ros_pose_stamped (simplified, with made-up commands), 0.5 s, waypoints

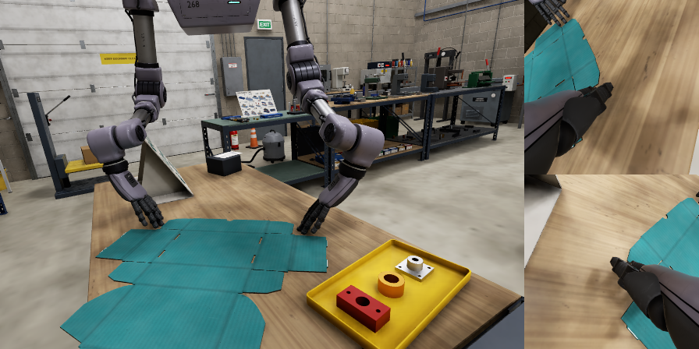R 256 -321 39, -4 -47 -88, 8 88 -47, 30, tips 55 104 74, 30 143 97, 5 155 100, -20 145 97, -44 120 88. L 410 277 17, 6 28 -96, 19 94 28, 31, tips 55 -104 74, 30 -143 97, 5 -156 99, -20 -145 98, -44 -119 90. Base. Camera 1075 20 378, -95 8 -30, 11 99 -7
right_pose: {position: {x: 0.2561, y: -0.3214, z: 0.0389}, orientation: {x: -0.044, y: -0.969, z: 0.244, w: 0.009}}
right_gripper: {position: 0.0300}
right_thumb: {thumb_x: 0.0552, thumb_y: 0.1040, thumb_z: 0.0743}
right_index: {index_x: 0.0303, index_y: 0.1433, index_z: 0.0967}
right_middle: {middle_x: 0.0050, middle_y: 0.1547, middle_z: 0.1004}
right_ring: {ring_x: -0.0201, ring_y: 0.1447, ring_z: 0.0974}
right_little: {little_x: -0.0437, little_y: 0.1198, little_z: 0.0884}
left_pose: {position: {x: 0.4101, y: 0.2771, z: 0.0167}, orientation: {x: 0.099, y: 0.985, z: 0.143, w: 0.019}}
left_gripper: {position: 0.0309}
left_thumb: {thumb_x: 0.0555, thumb_y: -0.1038, thumb_z: 0.0742}
left_index: {index_x: 0.0303, index_y: -0.1433, index_z: 0.0967}
left_middle: {middle_x: 0.0050, middle_y: -0.1559, middle_z: 0.0993}
left_ring: {ring_x: -0.0201, ring_y: -0.1448, ring_z: 0.0976}
left_little: {little_x: -0.0435, little_y: -0.1188, little_z: 0.0896}
base: {forward: 0.0000, left: 0.0000, turn_left: 0.000}

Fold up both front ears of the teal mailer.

right_pose: {position: {x: 0.2572, y: -0.3099, z: 0.0397}, orientation: {x: -0.045, y: -0.965, z: 0.259, w: 0.014}}
right_gripper: {position: 0.0287}
right_thumb: {thumb_x: 0.0551, thumb_y: 0.1034, thumb_z: 0.0747}
right_index: {index_x: 0.0300, index_y: 0.1433, index_z: 0.0967}
right_middle: {middle_x: 0.0050, middle_y: 0.1517, middle_z: 0.1037}
right_ring: {ring_x: -0.0205, ring_y: 0.1444, ring_z: 0.0971}
right_little: {little_x: -0.0446, little_y: 0.1222, little_z: 0.0850}
left_pose: {position: {x: 0.4026, y: 0.2661, z: 0.0184}, orientation: {x: 0.098, y: 0.983, z: 0.155, w: 0.017}}
left_gripper: {position: 0.0287}
left_index: {index_x: 0.0300, index_y: -0.1434, index_z: 0.0967}
left_middle: {middle_x: 0.0050, middle_y: -0.1532, middle_z: 0.1014}
left_ring: {ring_x: -0.0197, ring_y: -0.1442, ring_z: 0.0971}
left_little: {little_x: -0.0446, little_y: -0.1222, little_z: 0.0851}
base: {forward: -0.0001, left: 0.0001, turn_left: 0.000}
